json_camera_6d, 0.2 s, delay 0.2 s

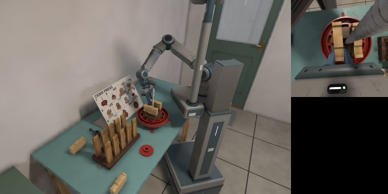R 42 35 1348, 30 90 32, -54 44 -72, 26. Base. Camera 894, 1 -85 -53
{"arm": {"position": [0.042, 0.035, 1.348], "rotation": [0.786, -0.042, -0.617, -0.540, 0.441, -0.717], "gripper": 0.026}, "base": [0.000, 0.000, 0.000]}

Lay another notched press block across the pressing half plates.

{"arm": {"position": [0.042, 0.049, 1.355], "rotation": [0.785, -0.049, -0.618, -0.539, 0.437, -0.720], "gripper": 0.016}, "base": [0.000, 0.000, 0.000]}
